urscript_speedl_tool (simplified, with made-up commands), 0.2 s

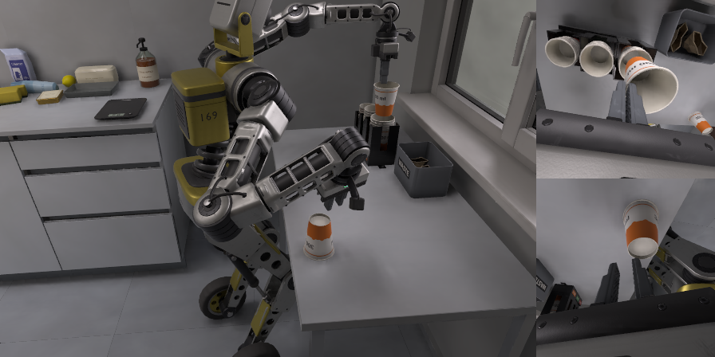R 136 534 772, -5 91 42, -90 14 -40, 20. L 371 406 1299, 0 99 -12, 2 -12 -99, 4. Base. Camera 1431, -2 51 86, 100 4 0

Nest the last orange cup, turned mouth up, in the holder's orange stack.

right: speedl(in_tool([0.004, 0.003, 0.006, 0.00, -0.01, 0.04]), a=5)
right: rq_move(208)
left: speedl(in_tool([0.000, 0.000, 0.000, 0.00, 0.00, 0.00]), a=5)
left: rq_move(255)
set_base([0.000, 0.000, 0.00])
